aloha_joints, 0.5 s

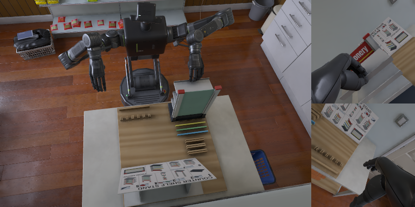R joints 114 55 -46 108 -99 115 -134, 471 -282 1076, 0 0 -100, 100 0 0, 96, tips 15 -12 123, 21 106 124, 4 106 125, -13 107 122, -28 104 102. L joints -10 128 57 119 79 -56 62, 532 195 1095, 44 -3 -90, -89 15 -44, 0, tips 15 -41 124, 20 -54 126, 4 -53 125, -12 -52 121, -28 -51 109. Torso joints 136. Base. Camera 1134 -133 1981, -47 11 -88, 15 99 4
[-0.172, 2.229, 0.990, 2.071, 1.370, -0.984, 1.087, 0.00, 0.015, -0.041, 0.124, 0.020, -0.054, 0.126, 0.004, -0.053, 0.125, -0.012, -0.052, 0.121, -0.028, -0.051, 0.109, 1.985, 0.953, -0.802, 1.893, -1.728, 1.999, -2.341, 1.00, 0.015, -0.012, 0.123, 0.021, 0.106, 0.124, 0.004, 0.106, 0.125, -0.013, 0.107, 0.122, -0.028, 0.104, 0.102, 0.136, 0.000, 0.000, 0.000]

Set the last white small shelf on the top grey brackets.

[-0.207, 2.286, 0.997, 1.943, 1.564, -1.013, 0.947, 0.00, 0.015, -0.060, 0.116, 0.020, -0.039, 0.119, 0.004, -0.050, 0.123, -0.012, -0.050, 0.120, -0.028, -0.051, 0.109, 1.985, 0.952, -0.802, 1.893, -1.729, 1.998, -2.341, 1.00, 0.015, -0.012, 0.123, 0.021, 0.106, 0.124, 0.004, 0.106, 0.125, -0.013, 0.107, 0.122, -0.028, 0.104, 0.102, 0.136, 0.000, 0.000, 0.000]
